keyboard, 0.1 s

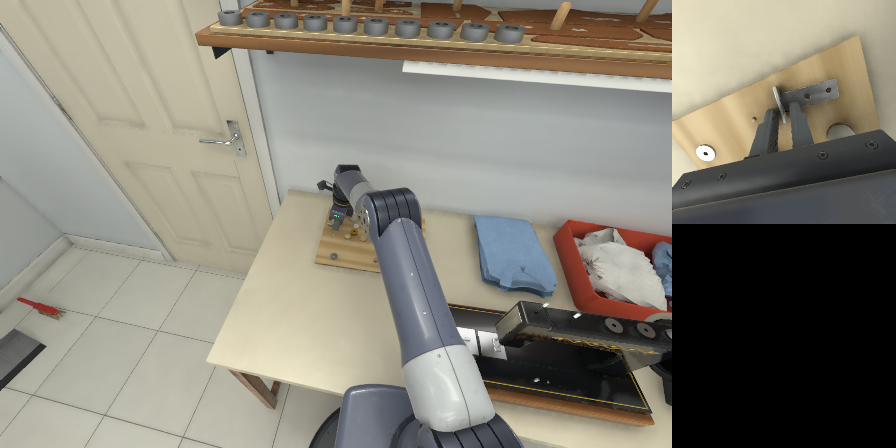R 4 739 659, -14 99 4, 30 1 95, 17. Base. Camera 766, 0 75 67, 100 0 0

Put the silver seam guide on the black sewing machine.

> x17
